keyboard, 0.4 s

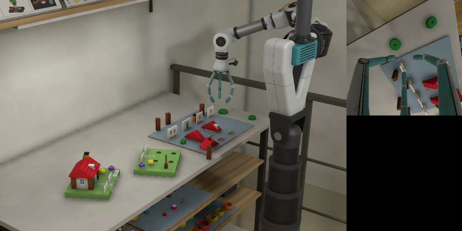R 227 909 2491, -1 100 -1, -3 -1 -100, 60, tips 0 -36 199, 31 18 200, -32 18 200. Base. Camera 1001, 0 37 93, 100 0 0

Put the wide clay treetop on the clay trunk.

> d14 f49 w35 x1
